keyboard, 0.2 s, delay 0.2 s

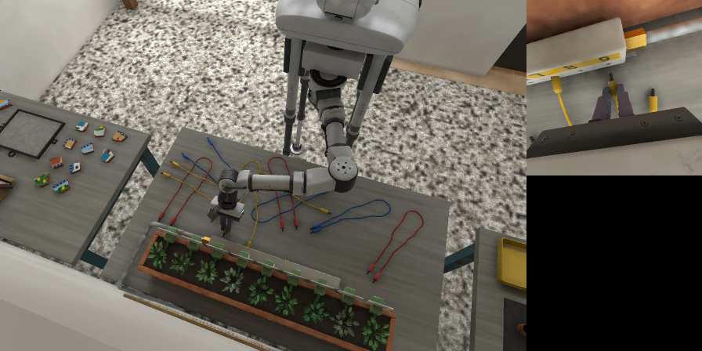R -168 1139 377, -13 90 -41, -95 1 33, 12. Base. Camera 1169, -3 89 46, 100 3 0

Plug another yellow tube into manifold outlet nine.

> a3 s10 x12
